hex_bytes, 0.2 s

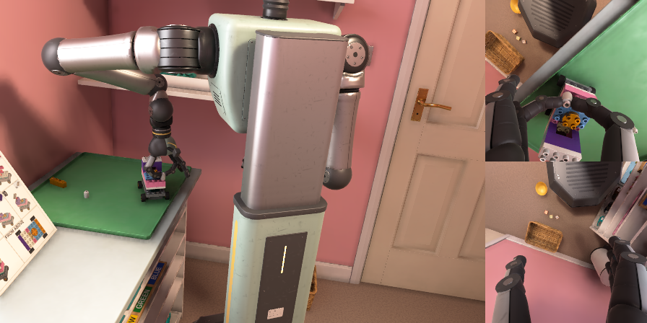R 137 624 1436, 0 100 0, -94 0 -33, 126, tips 0 -75 145, 23 74 147, 0 74 147, -23 74 147. L -211 620 1267, 5 100 1, -79 4 -61, 10, tips 0 16 128, 23 -78 145, 0 -12 130, -23 -84 143. Base. Camera 716, 3 39 92, 100 -9 0

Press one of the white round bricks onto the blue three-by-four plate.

800800800800800800000800800800800800800800800800800800800800805818800800800FFF800800800800800800800800800800800800800800800
